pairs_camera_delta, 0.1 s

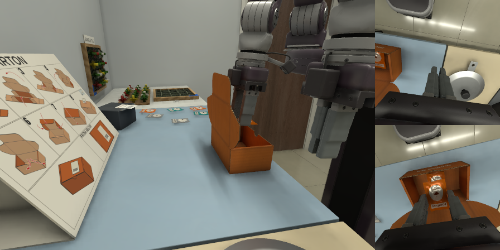R 132 -19 497, -10 95 31, 14 32 -94, 44. L 207 35 302, -6 95 32, 15 32 -93, 6. Base. Camera 258, -2 -94 -34

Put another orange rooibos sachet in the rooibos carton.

R: position x=-1 y=+12 z=+4 grip=-2 | L: position x=+0 y=+0 z=+0 grip=+2 | base forward=+0 left=+0 turn_left=+0.0
